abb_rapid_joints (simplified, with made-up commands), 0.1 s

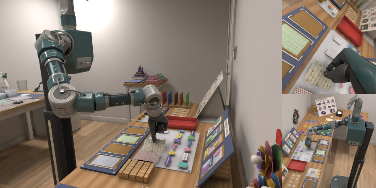R joints 41 35 -49 82 74 -75 -57, 526 -121 38, -1 -17 -99, 5 98 -17, 0, tips 15 40 125, 17 51 125, 6 44 67, -10 41 59, -21 40 54. Torso joints 777. Base. Camera 740 -919 420, -31 93 -21, 95 31 -4
MoveAbsJ [40.7,35.0,-49.5,82.3,73.5,-75.0,-57.3], v10, fine, tool0;
g_MoveTo 0.0;
Set_thumb [14.9,40.1,125.3];
Set_index [16.7,51.0,125.4];
Set_middle [6.3,43.7,66.6];
Set_ring [-9.6,41.0,59.1];
Set_little [-21.3,39.9,53.7];
Set_torso [776.6];
Set_base [0.0,0.0,0.0];

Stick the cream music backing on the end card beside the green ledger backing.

MoveAbsJ [41.3,36.9,-48.5,84.3,74.8,-76.9,-56.8], v150, fine, tool0;
Set_thumb [16.0,49.9,121.7];
Set_index [17.5,45.8,123.6];
Set_middle [6.3,44.7,65.6];
Set_ring [-10.6,42.0,58.0];
Set_little [-21.3,40.8,52.7];
